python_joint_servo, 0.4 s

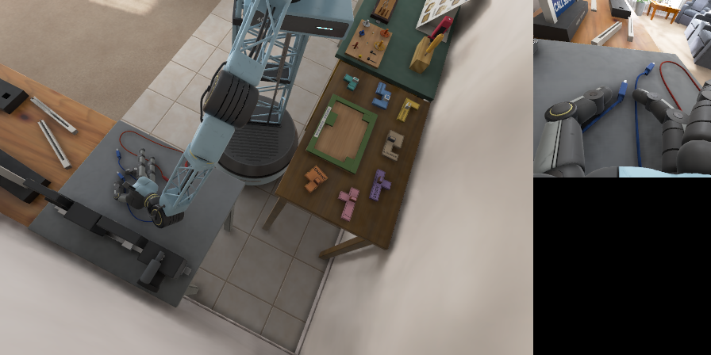R joints 14 96 -22 56 -44 65 -136, 597 -527 21, -55 -74 -40, -83 54 14, 32, tips 0 -28 175, 30 122 159, 0 27 178, -30 122 159. Torso joints 749. Base. Camera 988 -113 1113, -37 11 -92, -3 99 13
arm.servo_j([0.243, 1.682, -0.378, 0.978, -0.761, 1.136, -2.379])
arm.gripper.move(0.032)
arm.move_thumb(0.000, -0.028, 0.175)
arm.move_index(0.030, 0.122, 0.159)
arm.move_middle(0.000, 0.027, 0.178)
arm.move_ring(-0.030, 0.122, 0.159)
torso.move(0.749)
base.move(0.000, 0.000, 0.000)

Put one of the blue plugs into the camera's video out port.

arm.servo_j([0.244, 1.682, -0.377, 0.976, -0.760, 1.138, -2.383])
arm.gripper.move(0.024)
arm.move_thumb(0.000, -0.025, 0.176)
arm.move_index(0.030, 0.125, 0.157)
arm.move_middle(0.000, 0.023, 0.178)
arm.move_ring(-0.030, 0.125, 0.157)
